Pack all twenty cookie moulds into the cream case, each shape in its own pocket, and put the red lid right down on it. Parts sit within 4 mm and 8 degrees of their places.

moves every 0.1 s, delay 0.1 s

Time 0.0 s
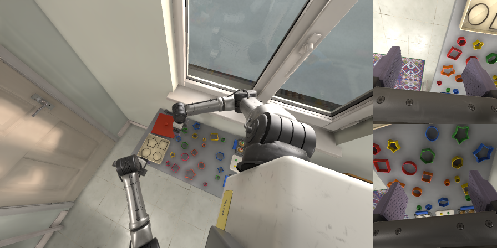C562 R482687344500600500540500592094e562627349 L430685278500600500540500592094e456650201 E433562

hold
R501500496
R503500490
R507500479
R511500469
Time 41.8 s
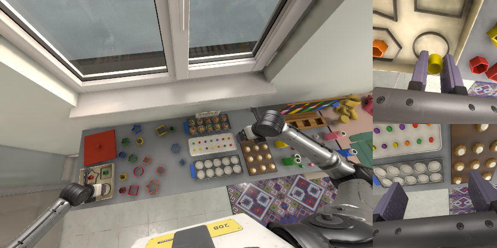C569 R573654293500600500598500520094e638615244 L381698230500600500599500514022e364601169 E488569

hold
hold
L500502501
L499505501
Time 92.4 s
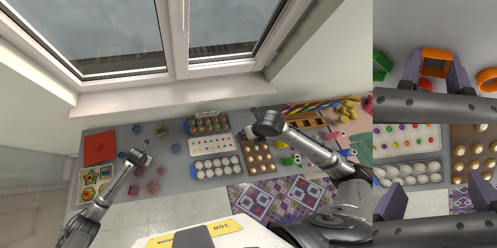C569 R573654293500600500598500520094e638615244 L437707270500600500593500464039e400648199 E488569

L498480500
L489476497500497500500
L478478494500494500500
L464484489500491500500
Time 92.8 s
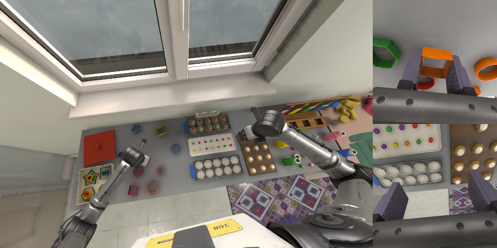C568 R573654293500600500598500520094e638615244 L434700270500600500594500467039e397646198 E488569

L455489486500490500500
L450493484500488500500e478481475
L450496485500487500500
L450499485500487500500
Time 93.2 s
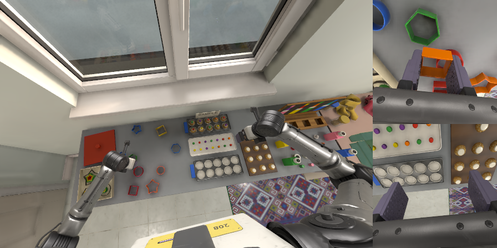C569 R573654293500600500598500520094e638615244 L415695264500600500598500482039e388639189 E488569

L449501485500487500500
L449502485500487500500
L450503485500487501500
L452505485500488501500
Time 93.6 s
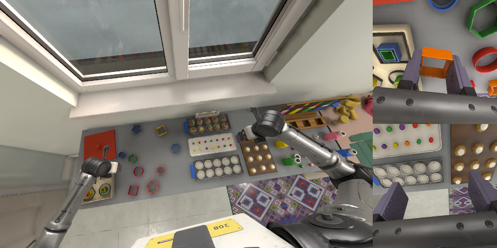C569 R573654293500600500598500520094e638615244 L395696258500600500600500500039e380631181 E488569

L455506486500488500500
L466506490500490500500
L479504494500492500500
L491503497
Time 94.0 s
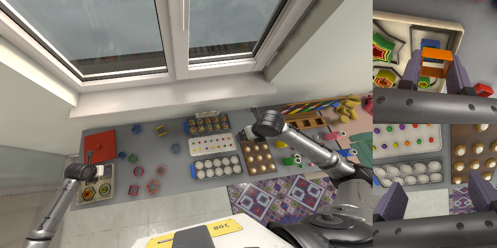C569 R573654293500600500598500520094e638615244 L378698253500600500599500516039e376625176 E488569

hold
hold
hold
L501504500500499500500
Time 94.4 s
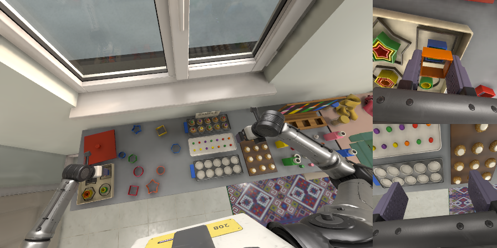C569 R573654293500600500598500520094e638615244 L377699252500600500598500518039e376625175 E488569

L501509501
L501514501
L500516500
L499515499
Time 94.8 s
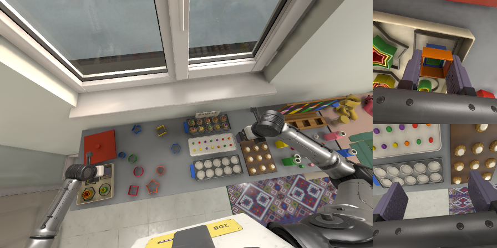C569 R573654293500600500598500520094e638615244 L377703252500600500598500519039e377627176 E488569

L500511500500500500506
L500506500
L500502500
hold
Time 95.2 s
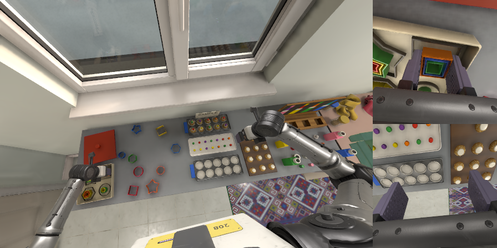C569 R573654293500600500598500520094e638615244 L377707252500600500598500519040e379629177 E488569

hold
hold
L500490500
L502479503
L508475512500498501503
